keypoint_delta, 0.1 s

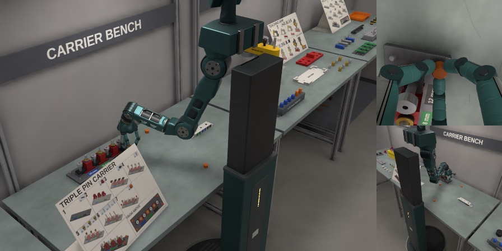R -305 1136 1687, 0 100 1, 54 0 -84, 16, tips 0 -15 152, 13 8 152, -16 9 152. Base. Camera 1174, -1 52 85, 100 1 0

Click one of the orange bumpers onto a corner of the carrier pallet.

R500505500508499487492499513t500512494i483492490m516492491 B500500500
